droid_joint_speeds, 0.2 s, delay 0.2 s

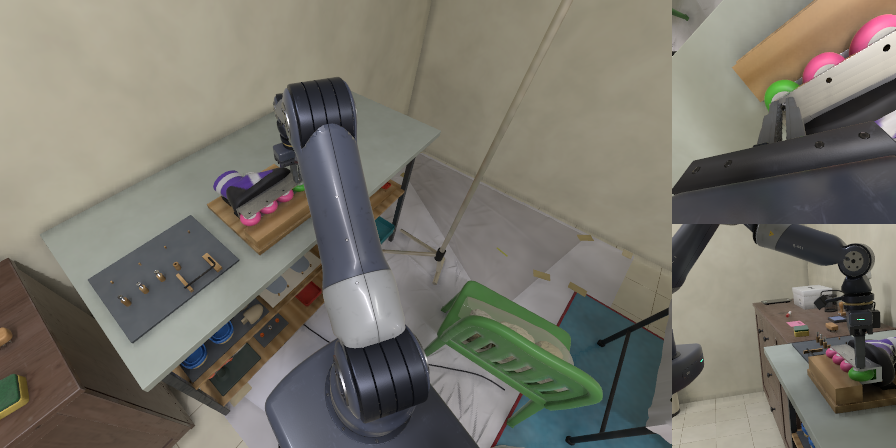R joints 17 59 54 1 68 165, 624 -149 98, 0 -1 -100, 4 100 -1, 8. Torso joints 512. Base. Camera -5 142 720, 52 -36 -78, -55 -83 1

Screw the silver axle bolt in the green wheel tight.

[0.00, 0.00, 0.00, -0.01, 0.00, 0.02, 1.00, 0.000, 0.000, 0.000, 0.00]
